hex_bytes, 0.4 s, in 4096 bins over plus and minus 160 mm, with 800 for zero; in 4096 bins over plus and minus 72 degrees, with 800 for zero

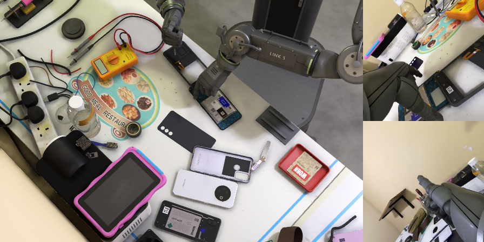R -15 1154 706, 71 -11 -70, -71 -15 -69, 0, tips 59 78 67, 19 36 49, 5 34 43, -10 34 39, -23 30 41. L 36 1347 671, 1 100 -2, 80 0 59, 58, tips 14 9 104, 13 -87 104, 5 -37 62, -8 -33 56, -18 -33 50. Base. Camera 1380, -3 92 39, 100 3 0

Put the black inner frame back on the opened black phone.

8017FF7FA800800800FFF800800800800800800800800800800800800800800800AB985B7998087D27E34007E680F7F6800800800800800800800800800800800800800800800
